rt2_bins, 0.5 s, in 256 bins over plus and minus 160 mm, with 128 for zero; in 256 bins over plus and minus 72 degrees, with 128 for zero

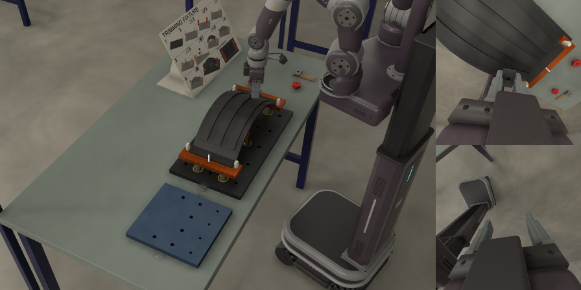R 76 -441 301, 0 -1 -100, 0 -100 1, 74. L 325 280 216, 0 -1 -100, 61 -79 1, 26. Base. Camera -531 1424 1320, 48 -53 -69, -74 -67 0

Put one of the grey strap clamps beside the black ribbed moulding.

0 128 128 128 128 128 128 55 118 220 128 128 128 179 215 128 128 128
